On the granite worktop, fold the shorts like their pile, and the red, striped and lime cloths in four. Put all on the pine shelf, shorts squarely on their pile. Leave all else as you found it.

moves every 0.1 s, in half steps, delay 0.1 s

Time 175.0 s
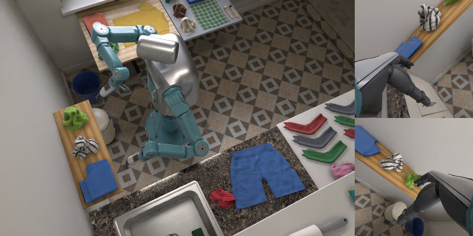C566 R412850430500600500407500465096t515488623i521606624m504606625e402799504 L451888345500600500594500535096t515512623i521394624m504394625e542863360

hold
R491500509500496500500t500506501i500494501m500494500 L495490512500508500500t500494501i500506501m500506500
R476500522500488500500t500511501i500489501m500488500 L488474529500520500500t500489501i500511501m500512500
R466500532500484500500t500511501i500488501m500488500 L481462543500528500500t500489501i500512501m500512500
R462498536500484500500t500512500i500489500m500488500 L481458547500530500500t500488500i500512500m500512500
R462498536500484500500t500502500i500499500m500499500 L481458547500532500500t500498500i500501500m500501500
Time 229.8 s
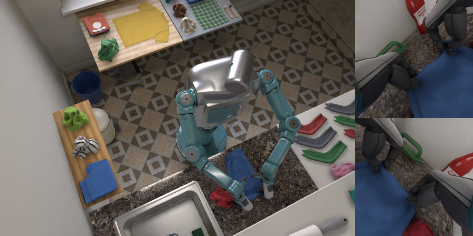C566 R609901288510599508561500420001t516534625i521551626m504550625e536858351 L635902302488599498467498594001t515467624i521452625m504452625e670846389

R493480508496500500500 L497482512494500498500
R491476509496502498500 L497478512t507452471
R493476510 L497474508496500498500
R491476507496500498500 L497474508496500498500
R493476508 L497476510494498498500i495532479
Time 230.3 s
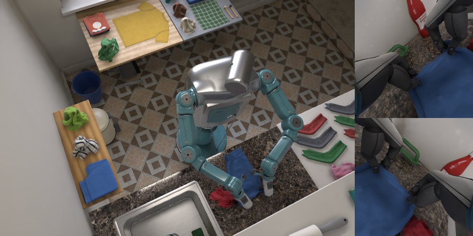C566 R608896290512599505560497420001t516534625i522551626m504550626e531859351 L634896304490599494467502594000t515467624i521452625m504452625e673845390

R493478508498500498500 L497480510
L500488506498500500500
R498496500 Lm502516490
hold
hold
R491488511496500498500 L491490511496500498500t507451471
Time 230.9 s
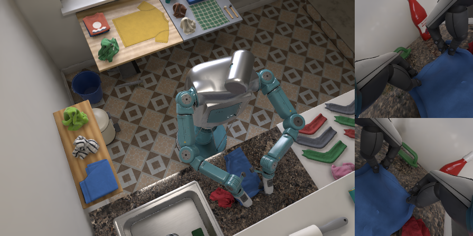C566 R607893292513599503560495420001t516534625i522551626m504550626e528859351 L633893305490599491466505594000t515467624i521452625m504452625e675843391

R486480523492502495500 L484480523492500497500
R482474529490502493500 L480474529490500497500
R484474531492500493500 L480474529490500497500e514490507
R486474531492500493500 L480474529490500497500e514488507
R486476529492500493500 L482474529490500497500
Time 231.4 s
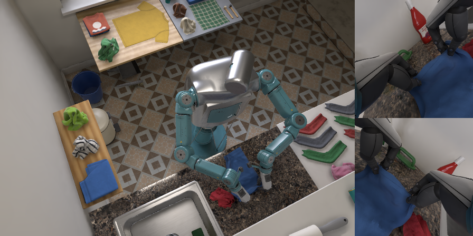C566 R604887297517598497559487420001t516534625i522551626m504550626e519863352 L629888311493598484467513593000t515467624i521452625m504452625e679841393

R484474529492500493500 L484474529490498497500
R484472527494500496500 L484472527490498497500
R486470527494500496500 L484470527492500497500
R486470527492500493500 L484472527492500497500
R484474531492502493500 L484474529490500497500
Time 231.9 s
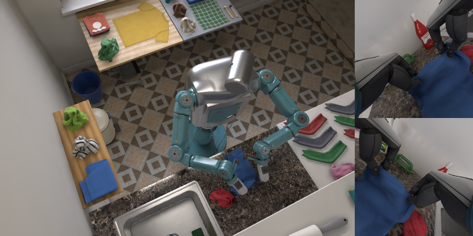C566 R601880304523597490558478421001t516534625i522551626m504550626e511865354 L625880318495597476466521592000t515467624i521452625m504452625e681840394

R482480533492502493500 L484478533490500497500
R482486535491500491500 L482486535488498497500e502496500
R480494537491500491500e459512517 L480496537488498497500
R478498537491500491500 L477500539486500495500
R479500539491500491500 L477500539488500495500
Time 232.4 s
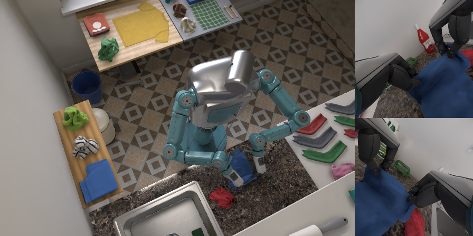C566 R596876313529594482555468423001t516535625i522551626m504550626e502868358 L621876326498594465466532588000t515467624i522452625m504452625e681840395

R479508539491502491500 L479506539488498495500
R480512537491502491500 L480512537488498497500
R482520533490500493500 L482520533488500497500
R484524529492500493500 L484526531490500497500
R486530527492500493500t506549470 L484530529490500497500e486520495
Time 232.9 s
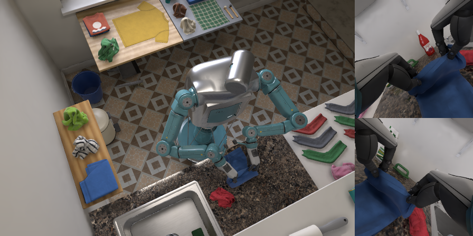C566 R591879322536590473552457426001t516535624i522551626m504550626e493874366 L616879335501589455467543584000t515467624i522451625m504452625e679845394

R484530527492500493500 L484530527492498495500
R484530527492500493500 L484530527492498495500
R484530527492502493500i495465478 L484530527492500497500
R486532527492502493500 L486532527490500497500
R486532527494500496500 L486532527490498497500
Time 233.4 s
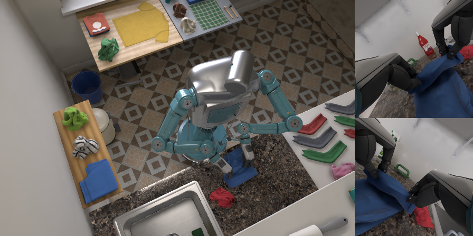C566 R587886329541585467548449429001t516535624i522552626m504551626e486880376 L612886342504586448467550580000t515467624i522451625m504452625e674852393

R484534525494500496500 L486532525492498497500
R486532523494500496500 L489530521492500497500
R493520516496500496500 L493520514
hold
L500502500
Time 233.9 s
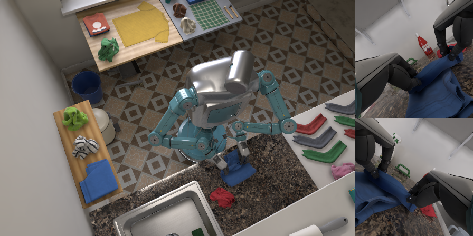C566 R584893334544582463546444431001t516535624i522552626m504551626e482883383 L609893347506582443468556577000t515466624i522451625m504452625e671857393

Le498494498
hold
hold
R500502500
R500502498 L500500498
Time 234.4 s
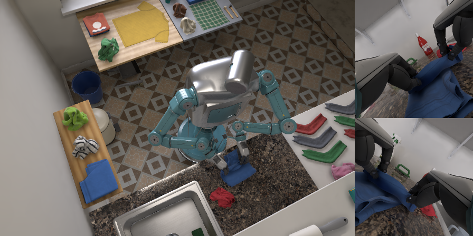C566 R584893334544582463546444431001t516535624i522552626m504551626e482883384 L609893347506582443468555577000t515466624i522451625m504452625e671856393

R500500496500502500500 L500500496 B498499502
R499500492 L501500490 B496498504
R499498488498502500500 L501498486498502500500 B493497506
R499498484498504500500e503496490 L499498480498504500500 B491497508
R499500480500504500500e505496490 L502500476500504500500 B490496509
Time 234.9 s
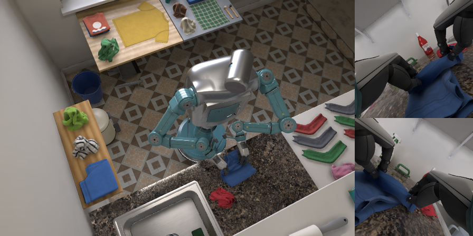C566 R584893334544582463546444431001t516535624i522552626m504551626e482883383 L610893347506582443468556576000t515466624i522451625m504452625e671856397

R497500478500504500500e505498492 L502500474500506500500 B488495510
R498500476500506500500e506500494 L500500470500506500500 B487494511
R498500474500506500500 L500500470500506500500 B486494512
R500498474500506500500 L502498470500506500500 B486494513
R500500474500506500500 L502500470 B486494513
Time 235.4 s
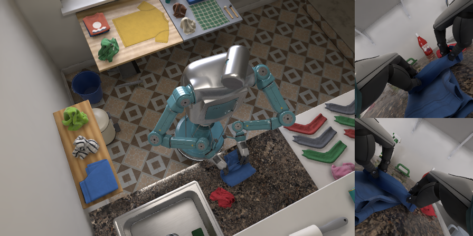C566 R584893333544582463546444431001t516535624i522552626m504551626e482882383 L609893347506582443468556577000t515466624i522451625m504452625e669853407

R498500476 L500500470500504500500 B487494512
R498500476500504500500 L498500472500506500500e500488496 B488495511
R497500478500506500500 L500500474e502488496 B489495510
R499500482 L501500478498504500500e500492496 B491496508
R499500486 L501500484 B493497506
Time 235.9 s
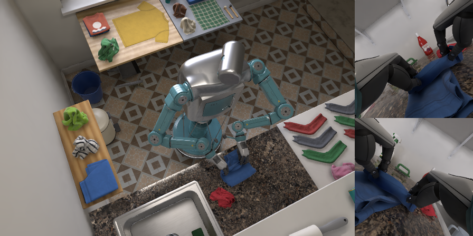C566 R584893334543582463546445431001t516535624i522552626m504551626e482882383 L610893347506582443468556577000t515466624i522451625m504452625e667851415

R499500488500502500500 L501500488500502500500 B495498505
R500500494 B497499503
L500500498
hold
hold
